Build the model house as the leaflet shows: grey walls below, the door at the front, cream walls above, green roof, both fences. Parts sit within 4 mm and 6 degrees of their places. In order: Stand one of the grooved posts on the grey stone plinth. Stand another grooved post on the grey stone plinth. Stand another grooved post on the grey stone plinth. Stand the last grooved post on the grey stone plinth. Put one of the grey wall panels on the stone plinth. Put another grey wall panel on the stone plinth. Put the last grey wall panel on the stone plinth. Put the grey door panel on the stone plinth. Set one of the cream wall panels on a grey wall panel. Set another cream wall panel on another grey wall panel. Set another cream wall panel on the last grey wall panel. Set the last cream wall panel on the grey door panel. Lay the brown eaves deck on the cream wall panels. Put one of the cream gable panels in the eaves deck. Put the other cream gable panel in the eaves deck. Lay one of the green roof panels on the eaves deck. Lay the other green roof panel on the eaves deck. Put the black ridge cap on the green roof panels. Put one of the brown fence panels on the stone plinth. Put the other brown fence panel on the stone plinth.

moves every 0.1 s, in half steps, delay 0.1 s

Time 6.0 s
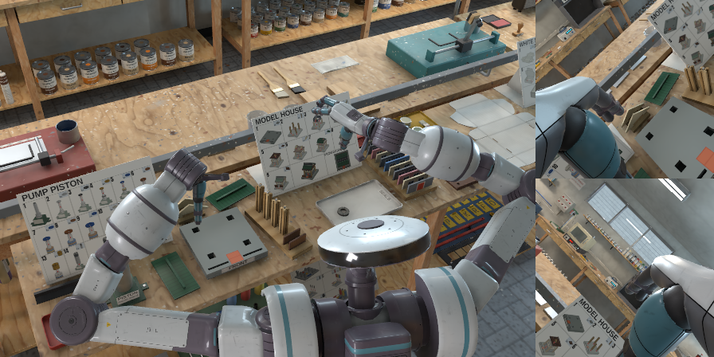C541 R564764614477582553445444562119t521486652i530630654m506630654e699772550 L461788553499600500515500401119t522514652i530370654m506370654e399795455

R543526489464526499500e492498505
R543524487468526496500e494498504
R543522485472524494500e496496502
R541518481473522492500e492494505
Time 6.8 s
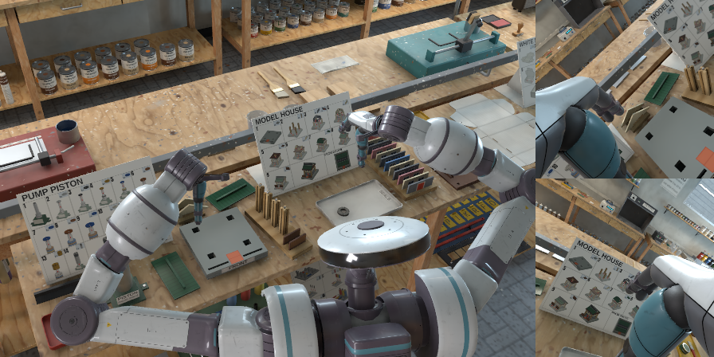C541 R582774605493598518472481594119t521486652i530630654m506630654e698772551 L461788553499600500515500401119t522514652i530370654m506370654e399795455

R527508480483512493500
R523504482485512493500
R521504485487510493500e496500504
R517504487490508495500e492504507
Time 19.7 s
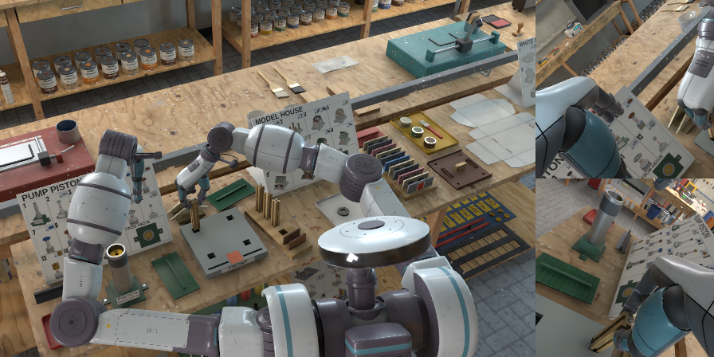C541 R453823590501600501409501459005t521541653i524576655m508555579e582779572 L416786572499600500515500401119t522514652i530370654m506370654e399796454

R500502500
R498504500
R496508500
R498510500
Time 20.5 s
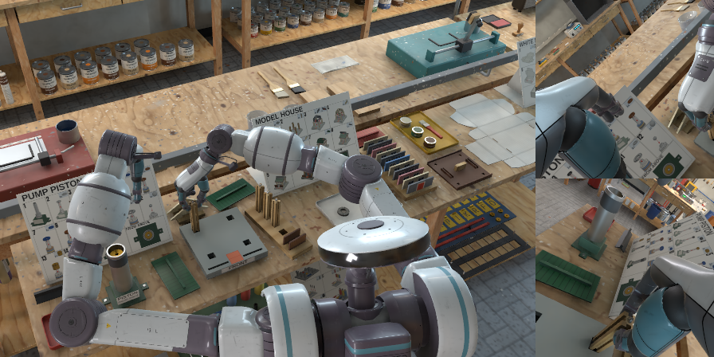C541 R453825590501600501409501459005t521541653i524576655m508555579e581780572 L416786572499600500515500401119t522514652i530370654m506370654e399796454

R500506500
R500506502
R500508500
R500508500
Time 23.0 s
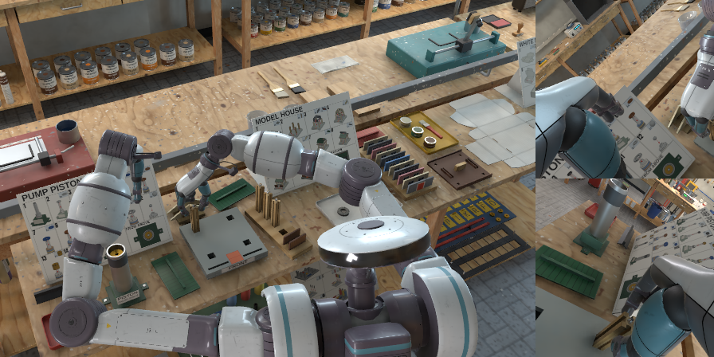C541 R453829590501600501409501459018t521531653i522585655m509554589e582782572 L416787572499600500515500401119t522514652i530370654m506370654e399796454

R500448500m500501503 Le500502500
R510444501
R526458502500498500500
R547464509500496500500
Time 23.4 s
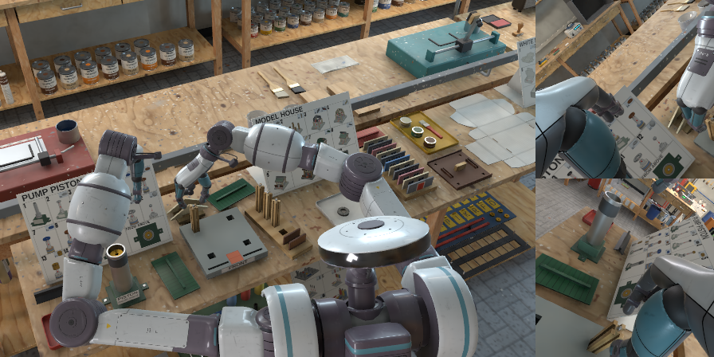C541 R454820590501600501409501459026t521526653i522590655m509554592e584777572 L415787572499600500515500401119t522514652i530370654m506370654e399796454

R567472511500496500500e559486518
R585476514500494500500e578488521
R599476515500494500500e588492522 Le500498500
R605480517498492498500e591500518
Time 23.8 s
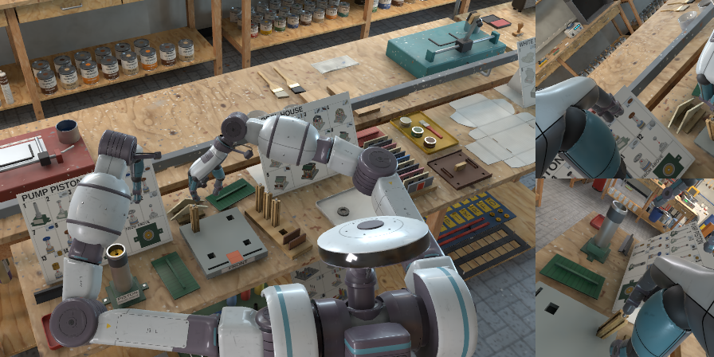C541 R472813592500600502411501455026t521526653i522590655m509554593e600775576 L416787572499600500515500401119t522514652i530370654m506370654e399796454

R607480517498492498500e591494514
R607488517498492498500e593502510 Le500498496
R609486516498492498500e595504505
R609490516498492498500e592506502
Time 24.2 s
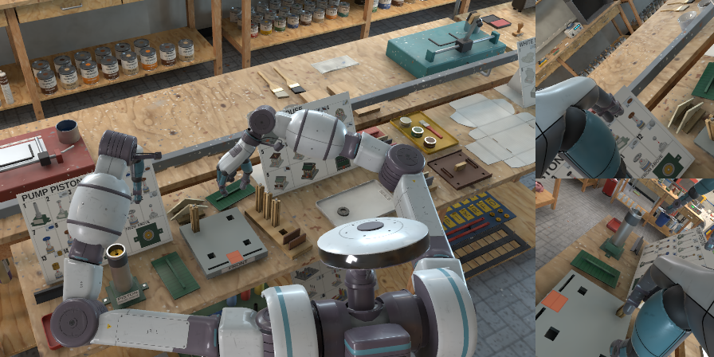C541 R492810596500600502413501451026t521526653i522590655m509554593e620774578 L415786572499600500515500401119t522514652i530370654m506370654e399795453

R609502516498494498500e590512500
R599508515498494498500e584514496
R585518514498494498500e570518495
R561528510498494498500 Le500504502
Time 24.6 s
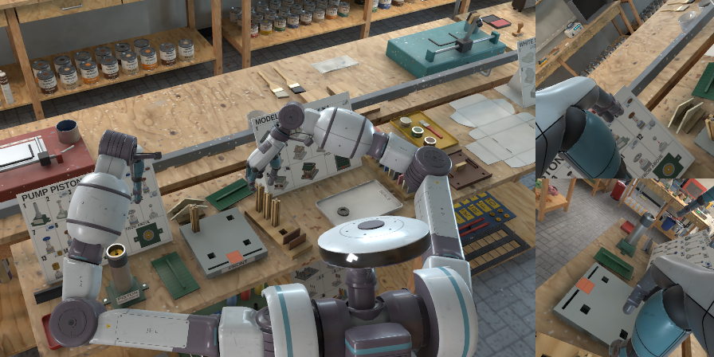C541 R514810598500600502415501447026t521526653i522590655m509554593e638777578 L416786572499600500515500401119t522514652i530370654m506370654e399795453

R536538505
R516538501
R506522502
R502510502
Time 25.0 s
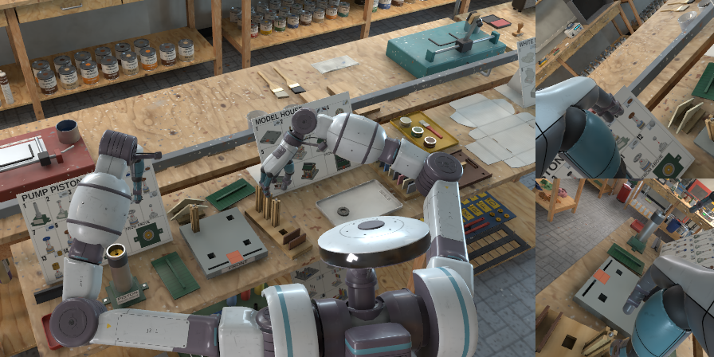C541 R521817599501600501416501445026t521526653i522590655m509554593e643782578 L416786572499600500515500401119t522514652i530370654m506370654e399796454

R500504500
hold
hold
R500502500
R500514500t500504500i500496500
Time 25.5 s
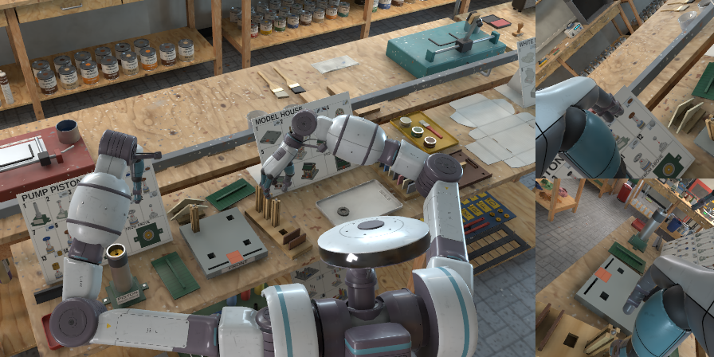C541 R521818599501600501416501445026t521526653i522590655m509554593e642782578 L416787572499600500515500401119t522514652i530370654m506370654e399796454

R502526500t500505500i500495500e506510500
R502540502i500495500e508516499
R500544502502500502500t500504500i501495500e510522499
R500544500i501495500e508520499
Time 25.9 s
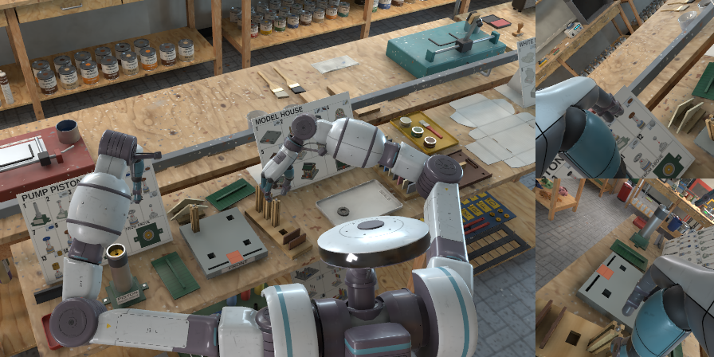C541 R521825600501600502416501445018t521531653i523585655m509554593e644785578 L416787572499600500515500401119t522514652i530370654m506370654e399796454

R500534500t500503500i501495500
R500524500t500503500i500495500
R500516500t500503500i500495500
Rt500503500i500495500
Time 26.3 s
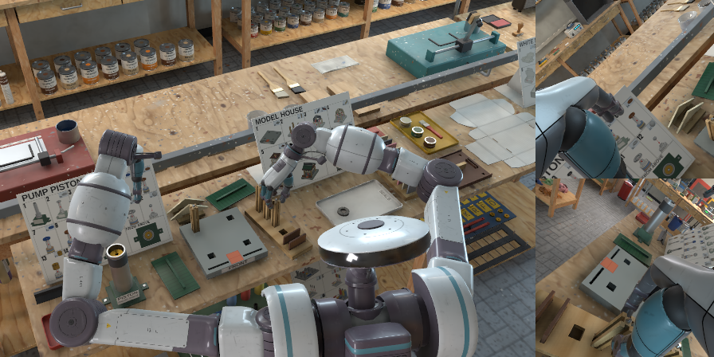C541 R521831600500600502416501445013t521534653i523579655m509555593e644788578 L416786572499600500515500401119t522514652i530370654m506370654e399795453

Rt500503500i501495500
Rt500503500i501495500
Ri500496499
Rt501509498i502490497m500500497
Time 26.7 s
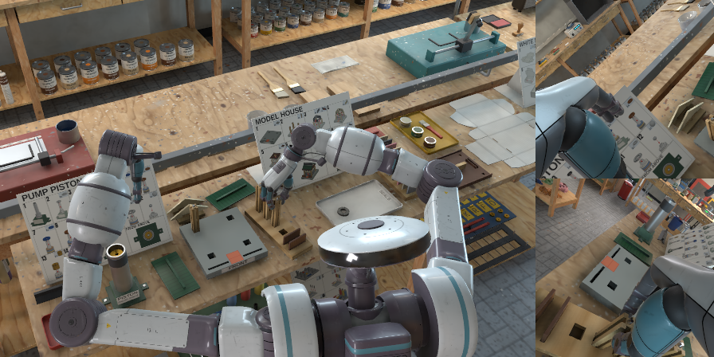C541 R521831600500600502416501445009t521536653i524575655m509555593e644788578 L416786572499600500515500401119t522514652i530370654m506370654e399795453

Rt501516495i502485494m500499496
Rt502519494i503483493
Rt502520494i503482493m500500496
Ri503481494m500500496
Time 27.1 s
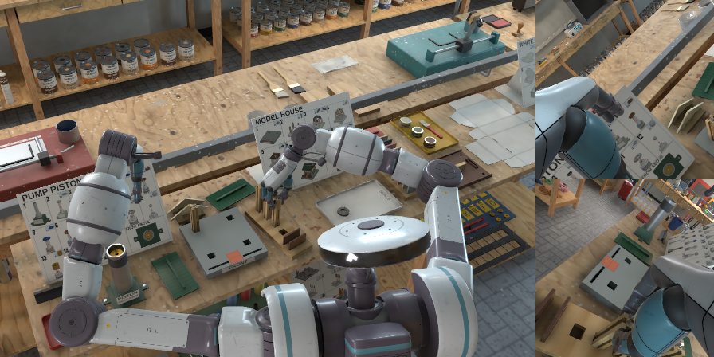C541 R521831600500600502416501445005t521538653i524573654m509554589e644788578 L416787572499600500515500401119t522514652i530370654m506370654e399795453

Rm500500496
Rt502520494i503480493m500500496
R500496500m500500496
R500492500m500500496
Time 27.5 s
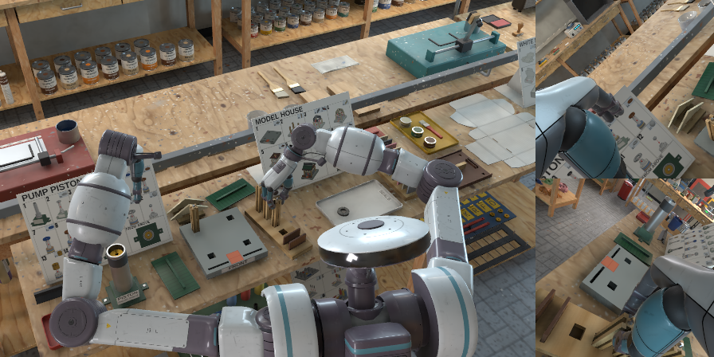C541 R521831600500600502416501445006t521538653i524573655m509554584e644788578 L416786572499600500515500401119t522514652i530370654m506370654e399795453

R500488500m500500496
R500486500
R500482500m500501498
R498478498
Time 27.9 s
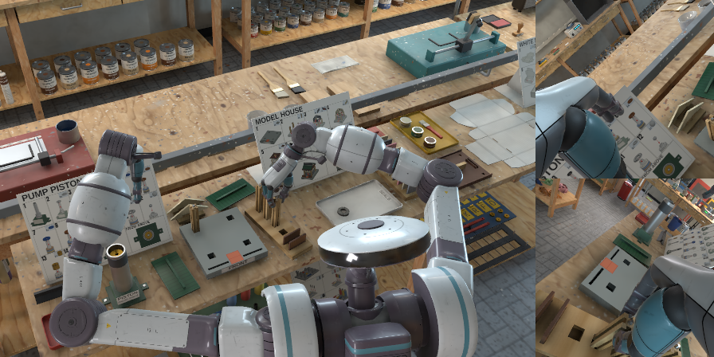C541 R521829600500600502416501445006t521538653i524573655m509554579e644787578 L416786572499600500515500401119t522514652i530370654m506370654e399795453

R487474491
R475472482500502498500e482476501
R458476469500504498500e474472502
R443480458500506500500e462480505
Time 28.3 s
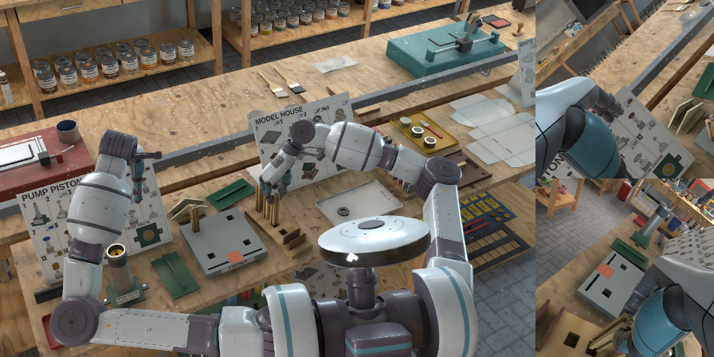C541 R518823597501600502416502446006t521538653i524573655m509555579e640783578 L416786572499600500515500401119t522514652i530370654m506370654e399795453

R430486449500506500500e452484505
R424488443502506500500e448480504 Le500500498
R422488439502506500500e442478502
R420490439502508500500e440478500
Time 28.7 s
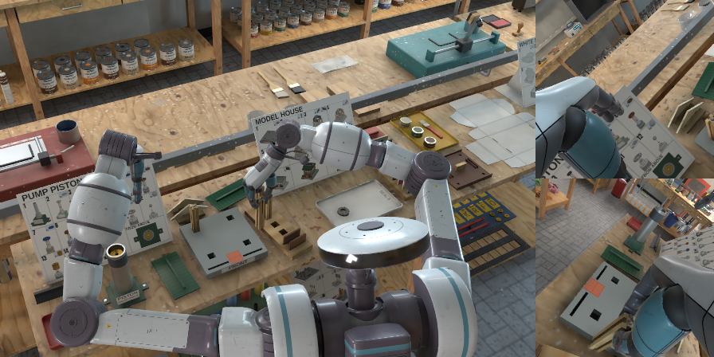C541 R503820586502600503413503450006t521538653i524573655m509555579e629778579 L415787572499600500515500401119t522514652i530370654m506370654e399796454

R422496439500508500500e440478498
R420496439500506500500e438478496 Le500500498
R420498439502506502500e435480494
R422502441502508502500e433484493
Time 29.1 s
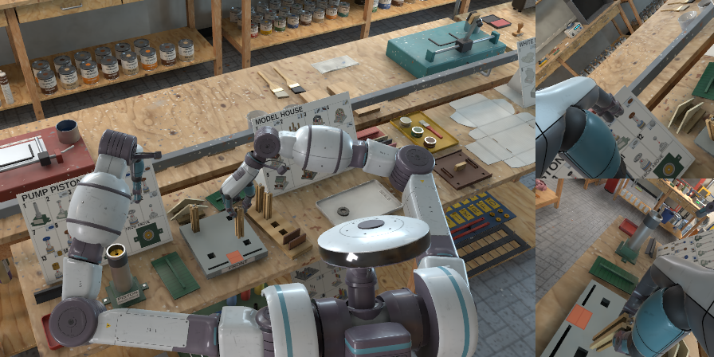C541 R485819573503600503411504454006t521538653i524573655m509555579e615774578 L416787572499600500515500401119t522514652i530370654m506370654e399796454

R430500449500506500500e439480490
R441506454500506500500
R453514465t504520494m500501500 L500500500
R468520476502502502500
